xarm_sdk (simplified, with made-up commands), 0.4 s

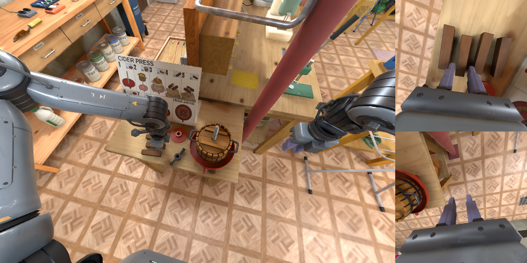R 458 -268 204, 0 0 -100, -1 -100 0, 26. L 413 251 41, -3 19 -98, 99 14 0, 32. Base. Camera 222 15 645, 45 11 -89, 24 -97 0
right.set_servo_cartesian([458.1, -268.2, 204.2, -179.9, 0.1, -0.3])
right.set_gripper_position(237)
left.set_servo_cartesian([412.9, 251.1, 40.9, 180.0, -11.3, 98.0])
left.set_gripper_position(291)
base.move(0.0, 0.0, 0.0)

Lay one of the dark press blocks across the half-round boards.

left.set_servo_cartesian([412.7, 251.5, 23.3, 179.9, -11.3, 98.0])
base.move(0.0, 0.1, 0.0)
